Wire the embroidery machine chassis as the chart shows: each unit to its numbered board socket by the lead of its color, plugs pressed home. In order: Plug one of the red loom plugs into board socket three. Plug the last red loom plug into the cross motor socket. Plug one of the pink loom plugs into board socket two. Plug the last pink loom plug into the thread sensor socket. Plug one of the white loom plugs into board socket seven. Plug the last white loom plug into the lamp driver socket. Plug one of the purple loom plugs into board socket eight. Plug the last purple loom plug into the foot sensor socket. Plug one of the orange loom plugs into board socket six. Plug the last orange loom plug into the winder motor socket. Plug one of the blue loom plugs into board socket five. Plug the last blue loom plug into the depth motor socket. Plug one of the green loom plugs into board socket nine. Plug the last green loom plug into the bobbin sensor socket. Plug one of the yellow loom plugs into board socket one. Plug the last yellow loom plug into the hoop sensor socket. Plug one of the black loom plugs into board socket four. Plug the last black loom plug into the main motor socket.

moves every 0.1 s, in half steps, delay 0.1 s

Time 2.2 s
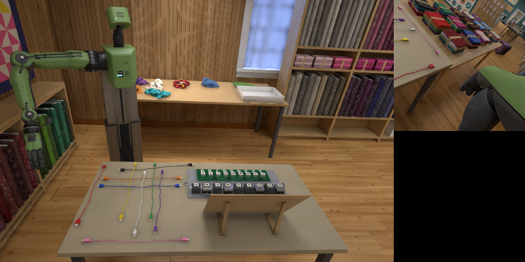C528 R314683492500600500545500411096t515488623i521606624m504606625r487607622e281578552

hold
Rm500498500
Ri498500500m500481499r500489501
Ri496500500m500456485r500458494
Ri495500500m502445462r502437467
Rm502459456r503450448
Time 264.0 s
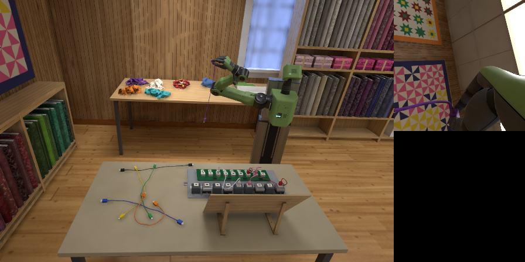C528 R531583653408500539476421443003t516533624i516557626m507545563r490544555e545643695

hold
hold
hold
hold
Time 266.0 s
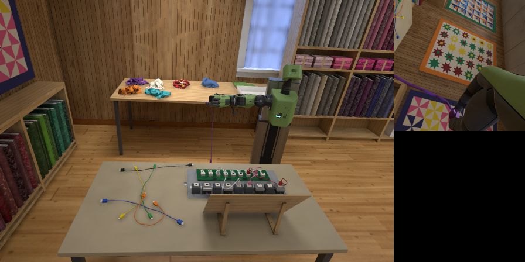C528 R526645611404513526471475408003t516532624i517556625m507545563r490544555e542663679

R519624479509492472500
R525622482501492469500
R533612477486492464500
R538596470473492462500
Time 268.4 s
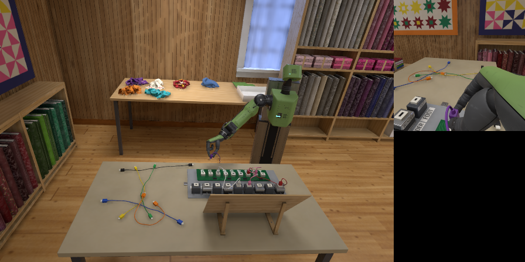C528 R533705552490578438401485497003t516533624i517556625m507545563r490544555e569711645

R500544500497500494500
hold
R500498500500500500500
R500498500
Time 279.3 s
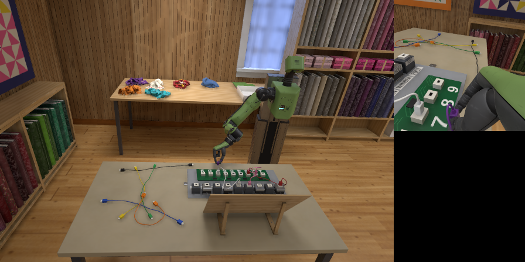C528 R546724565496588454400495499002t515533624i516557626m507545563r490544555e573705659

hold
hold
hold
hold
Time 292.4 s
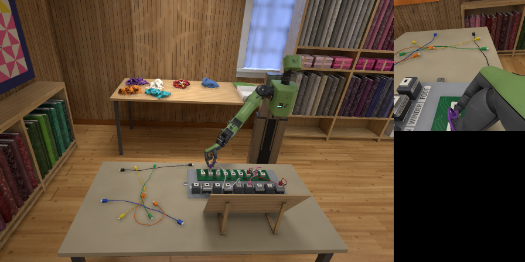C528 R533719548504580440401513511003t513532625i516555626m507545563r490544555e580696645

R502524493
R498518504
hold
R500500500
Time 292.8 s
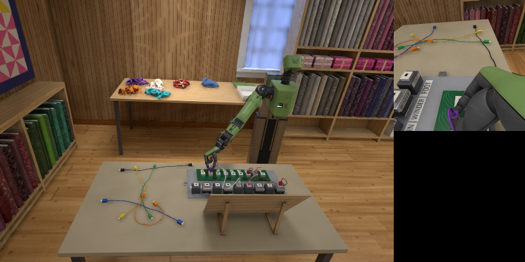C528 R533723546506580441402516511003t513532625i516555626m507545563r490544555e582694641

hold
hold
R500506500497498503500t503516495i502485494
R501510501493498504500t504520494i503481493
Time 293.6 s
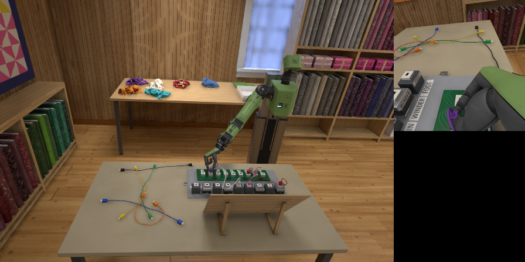C528 R533724546505578438401514509003t513532625i517555626m507545563r490544555e582695643

R504506507
R505506509
R507506507501502499500
R505504506
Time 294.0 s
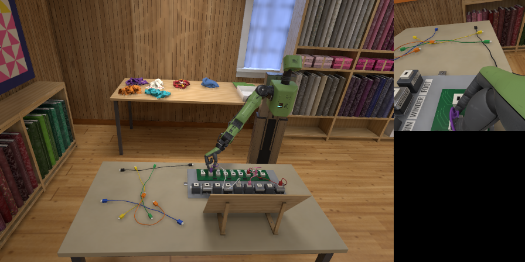C528 R534725548505578438401514510003t513532625i516555626m507545563r490544555e582697645

R501504504
R499506501
R500506497501498501500
R500508494
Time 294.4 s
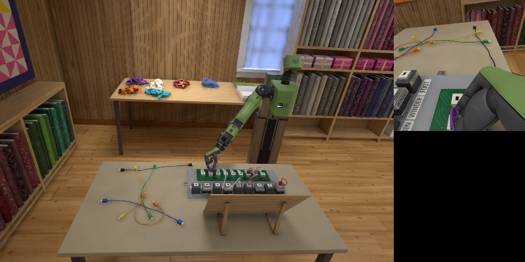C528 R534725548505578438401513510003t513532625i516555626m507545563r490544555e581697645

R499510493500498500500
R500512494500498500500
R500512497501498501500
R500514500503498500500
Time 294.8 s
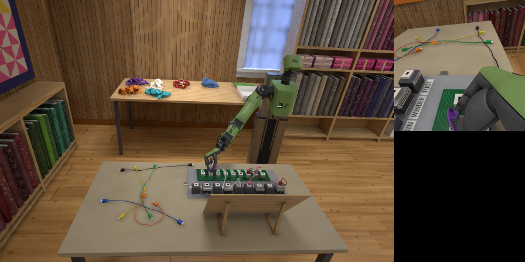C528 R534725547505578438401513508003t513532625i516555626m507545563r490544555e582697644

R500514500
hold
hold
R500514500501498501500t505529488i505472486r500499501
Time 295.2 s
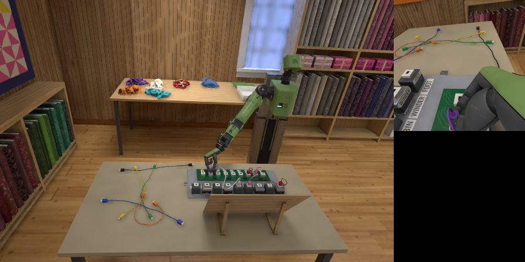C528 R534725547505578438401512507003t513532625i516555626m507545563r490544555e582697644

R500518500501496501500t506536484i507466481
R501522501501496501500
R501524501501496501500
R499528501t506536483i507466480r500501499
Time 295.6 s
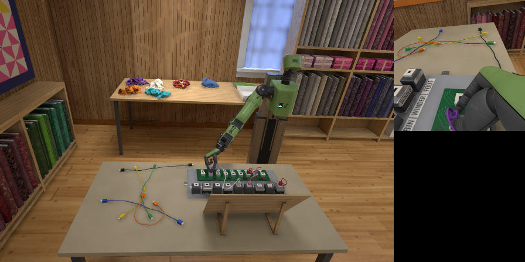C528 R534726547505578437401510505002t513533625i517554626m507545563r490543556e582697645

R500530500503496500500
R500532500504496502500
R500528500504496502500
R500528500503498500500
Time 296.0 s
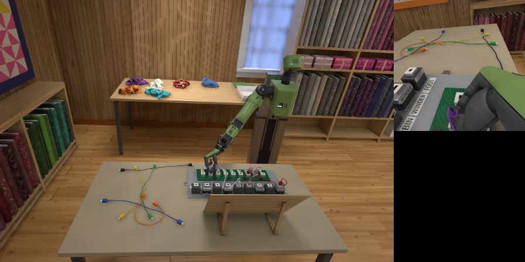C528 R534727547505578437400508502002t513533624i517555626m507545563r490544555e582698646

hold
hold
R500518500506504495500t505533486i506468483r500499501
R500510500506508492500t503521493i503482492m500498503r500498504
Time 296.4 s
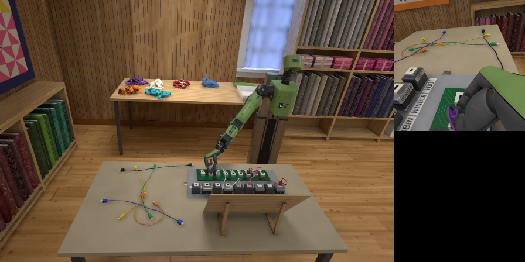C528 R534727547505577437400508502002t513533624i516555626m507545563r490544555e582698646

R500508500t502502499i499503498m500500506r500498507
Rt502496500i498510499m500499507r500500507
Rt503495500i499510499r500499506
Rt502495500i499509500m500500502r500499504
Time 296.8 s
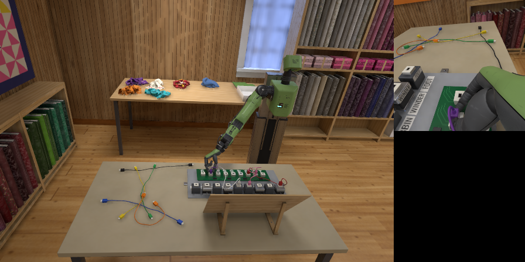C528 R534728547506579439401511505006t514531624i515561625m507544570r490542563e582698645

Rt501496500i500503500m500500502
R500496506i500499500
R491484528504504504500m499500502
R477474554511506509500m499500502
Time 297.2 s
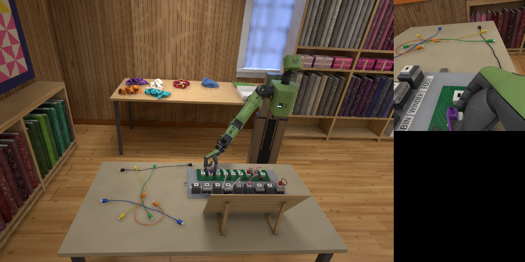C528 R534728548505579439401511506012t516528624i515566625m507543572r490541566e582698645

R458478572514510512500t499500500m500500502
R444494583511514512500t499498500i499503500
R448526593511516512500
R460554601512514510500t500499500i500502500
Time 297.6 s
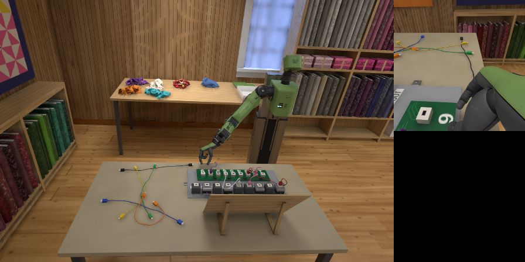C528 R523725565493584446401501515014t515526624i515567625m507543574r490541566e575698655

R470566608513514507500
R474566610513512507500
R477562612514510509500
R481572623517512506500t493500500
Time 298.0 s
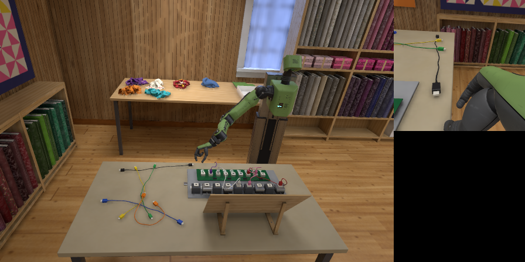C528 R516740592481588456404492525015t520525624i515568625m507543574r490541566e567700679

R482562621515508508500
R491550621514506509500
R498542623514504509500
R503540623515504508500
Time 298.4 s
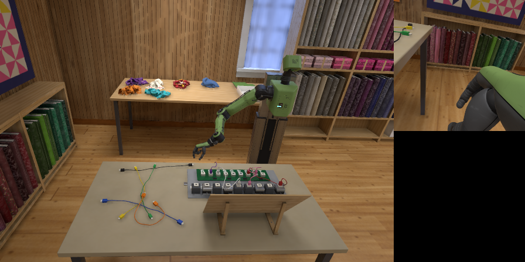C528 R513751616475590465406485529015t515525624i515568625m507543574r490541566e563696694

R509538623517502506500
R513534625517500503500
R519528622517498503500
R525522617517498501500
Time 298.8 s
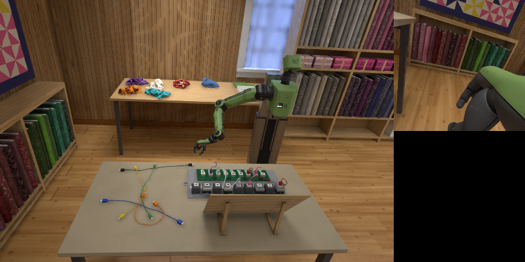C528 R515758644471592476406477527015t515525624i515568625m507543574r490541566e558684710

R525518600516498499500
R522514578511500498500
R514508544507500499500
hold
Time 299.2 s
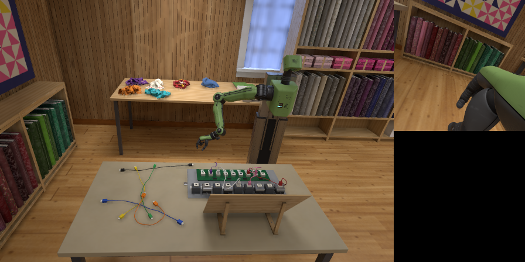C528 R520761664471594484406475524015t515525624i515568625m507543574r490541566e554671717

hold
hold
R500502500
hold
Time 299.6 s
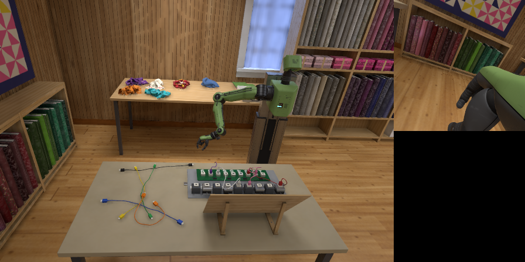C528 R520762664471595485406475523015t515525624i515568625m507543574r490541566e554671718

B500500504
B500500515
B500500531
B500500546
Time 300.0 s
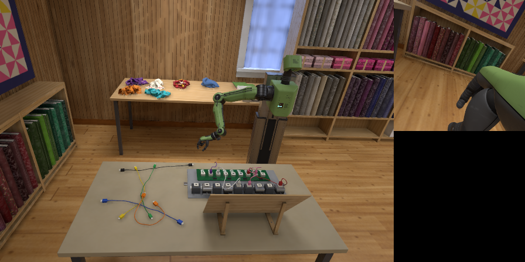C528 R522762657472595484405475519015t515525624i515568625m507543574r490541566e554671712

R502500496 B500500558
B500500566
R501500499 B500500569
B500500568
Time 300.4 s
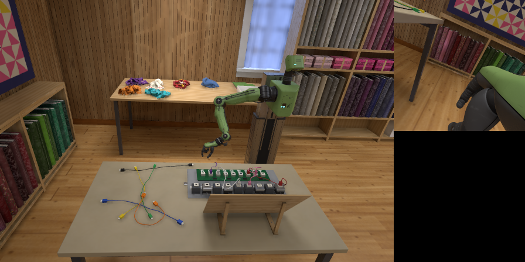C528 R532762633475595480403475503015t515525624i515568625m507543574r490541566e554671696

B500500564
B500500557
B500500545
B500500530
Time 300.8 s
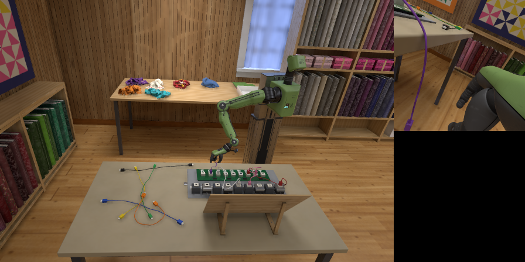C528 R548762608479595476404475485015t515525624i515568625m507543574r490541566e558672673

R500500503 B500500514
R498500504 B495500506
B484500511
B471499522
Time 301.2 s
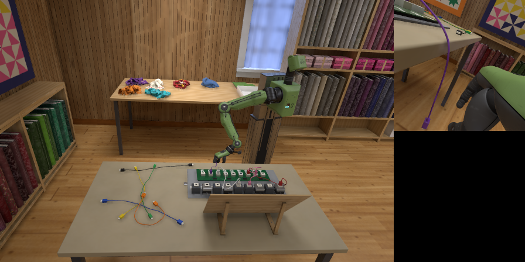C528 R552762604480595475405475481015t515525624i515568625m507543574r490541566e559671667

B459499533
R500498503 B449498539
R500498500 B442498545
B439497549
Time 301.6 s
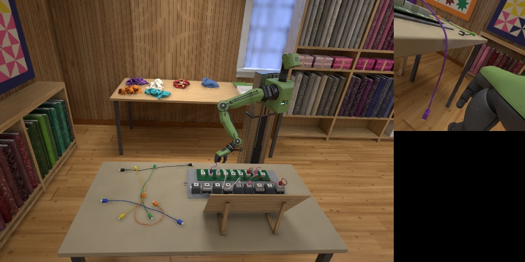C528 R555762609483595473408475471015t515525624i515568625m507543574r490541566e557671672

R500500500 B438497550
B440497548
B444498543
B452498537
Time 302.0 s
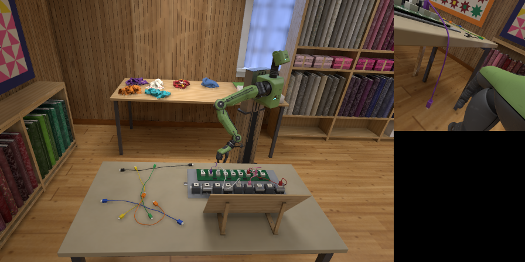C528 R560762617488595470413475458015t515525624i515568625m507543574r490541566e552671679

B462499530
B474499521
R501502499 B487500510
R500502500
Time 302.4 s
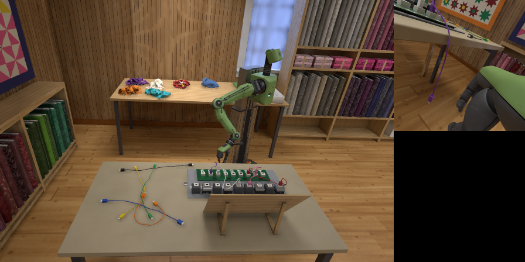C528 R561761622490595469417475451015t515525624i515568625m507543574r490541566e548671683

hold
hold
hold
hold
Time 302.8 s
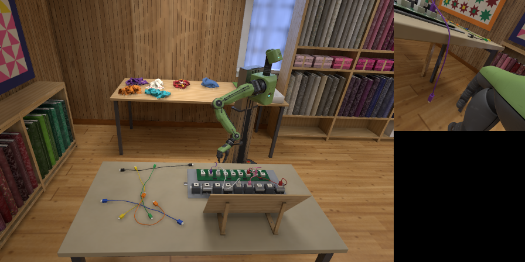C528 R561762622490595469417475451015t515525624i515568625m507543574r490541566e547671684

R500506500e500506500
R500520500e500520500
R500538500e501538501
R500548500e501548504
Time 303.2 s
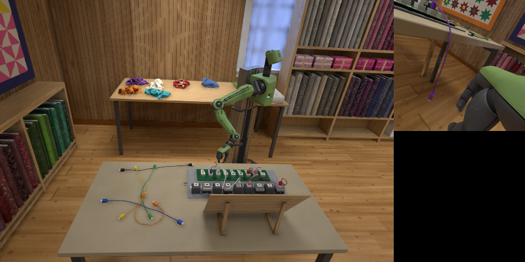C528 R561765622490595469417475451015t515525624i515568625m507543574r490541566e547673684

R501550501e501552504
R501542501e500544500
R501530501e500530497
R500514500
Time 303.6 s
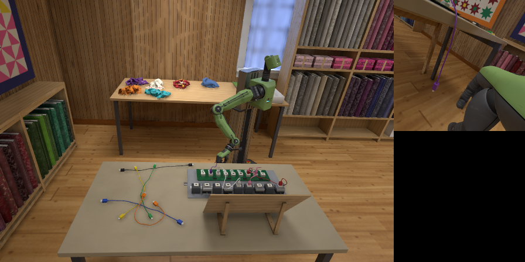C528 R561775622490595469417475451015t515525624i515568625m507543574r490541566e547685683

R500502500
hold
hold
hold
R487482495490506501500
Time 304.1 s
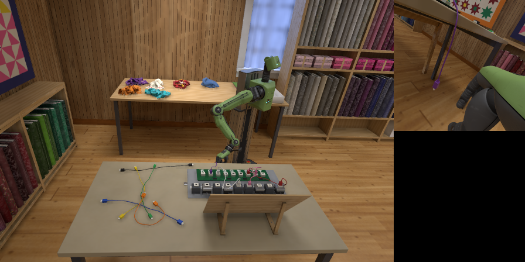C528 R561776622490595469417475451015t515525624i515568625m507543574r490541566e547685684

R471468489482514501500
R452486466475520491500
R435514446472526477500
R432546446478524465500
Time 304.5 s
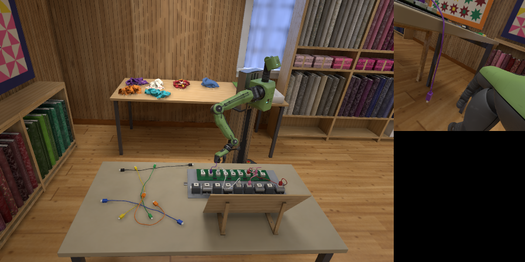C528 R555772618489591459412472462015t515525624i515568625m507543574r490541566e548681680

R445568459486518459500
R470572479491510462500
R492562497497502470500
R501536501499500482500
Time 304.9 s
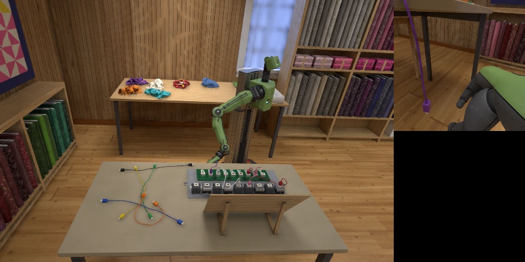C528 R544785608507586449403494477015t515525624i515568625m507543574r490541566e549692686

hold
hold
hold
R482506478500488497500
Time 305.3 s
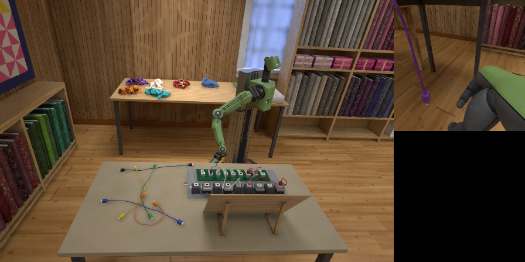C528 R544789608514585449403502477015t515525624i515568625m507543574r490541566e551696688

R467510457500478494500
R473506445496478496500
R489500444494482497500
R497498465
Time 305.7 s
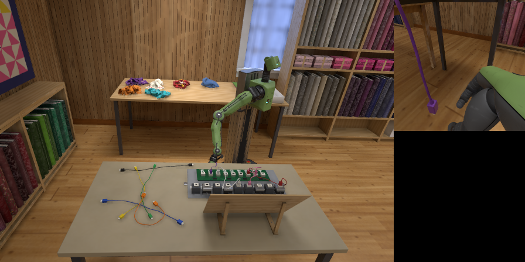C528 R540791599524583450407505464015t515525624i515568625m507543574r490541566e553699686

R499498487499498501500
R500498497
hold
hold
hold
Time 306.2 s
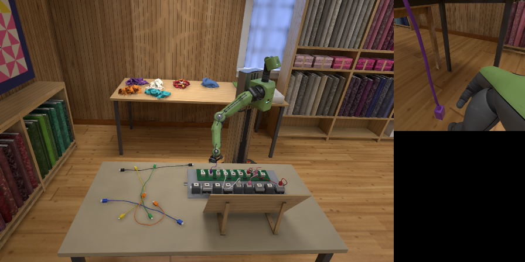C528 R540790596525583450408504461015t515525624i515568625m507543574r490541566e555701685

hold
R499500499
hold
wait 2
R507494487500490500500
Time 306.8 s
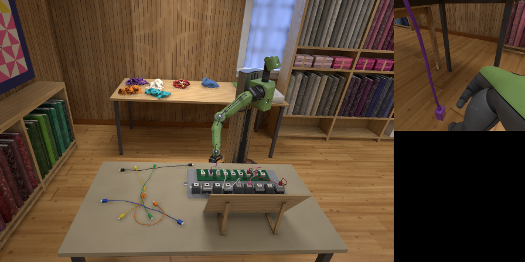C528 R539790596525583450408504461015t515525624i515568625m507543574r490541566e556701684

R516490474499482501500
R516492471497488503500
R513498476496496501500
R509500486
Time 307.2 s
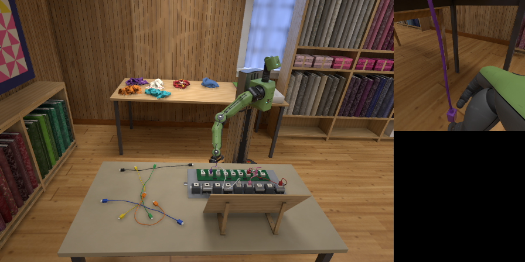C528 R542789591528582451411502454015t515525624i515568625m507543574r490541566e557702683

hold
hold
Rt500504500i499498500
Rt501505500i500497500
Rt500505500i500497500
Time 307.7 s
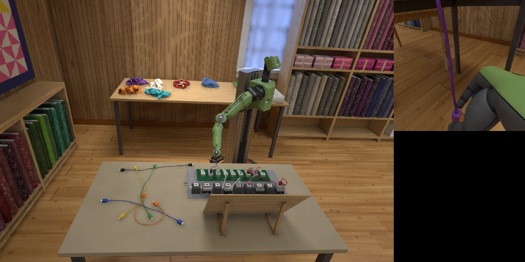C528 R543789590528582450412502453014t515526624i515567625m507543574r490541566e558703682

Rt500504500i500496500
Rt500504500
Rt500504500i500496500
Rt500504500i501496500
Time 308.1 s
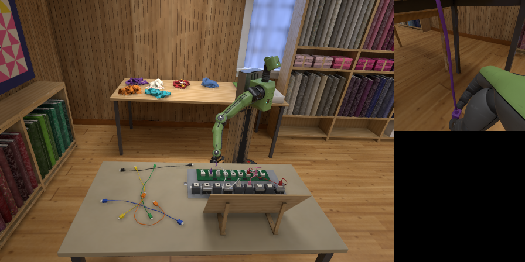C528 R543789590528582450412502453006t515532624i515563625m507543574r490541566e558703682

Rt500504500i501496500
Rt500501500i500499500
Rt500505498i500495498m500500499r500500499
Rt501510496i501490496m500500497r500500497
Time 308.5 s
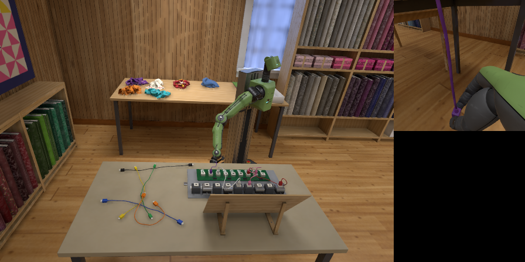C528 R543789590528582450412502453003t515534625i516561626m507543574r490541566e558703682

Rt501512496i502488496
Rm500500497r500500497
Rm500500497r500500497
Rm500500497
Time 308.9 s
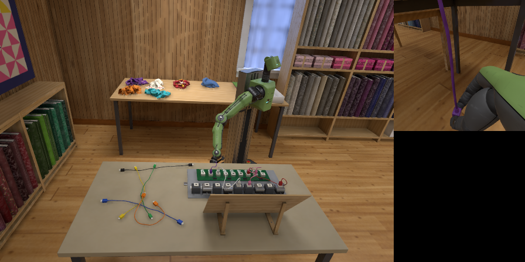C528 R543789590528582450412502453001t515536624i516560625m507543571r490541563e558703682

Rm500500497r500500497
hold
R500498503500500500500t502512496m500500497r500501497
R492488518503500500500
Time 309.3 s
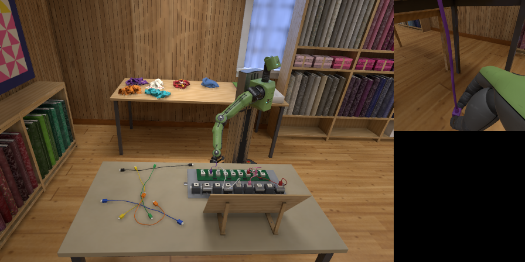C528 R543789590528582450412502453001t515536624i516560625m507544567r490541559e558703682

R483478535506500500500m500500497r500501498
R473474553510498499500
R466476563514494495500m500501498r500501499
R450478549517488489500
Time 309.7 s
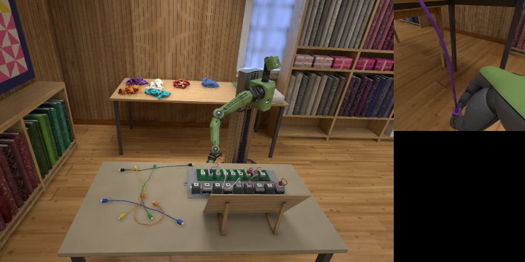C528 R538785599529584455412505453001t515536624i516560625m507544564r490542557e551694683

R437476532515482486500
R430468522513480485500
R433460519510482485500
R440450518509484486500
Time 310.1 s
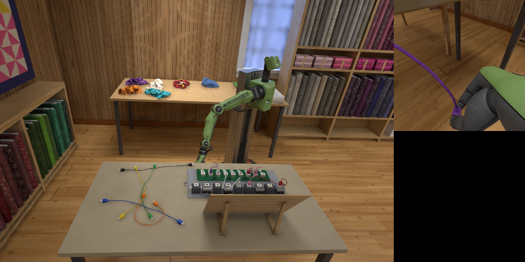C528 R525779606543585469420520443002t515536624i516560625m507545563r490543556e547682682

R448446521510484488500
R460450521509486489500
R471458516506490492500
R486476511503494494500
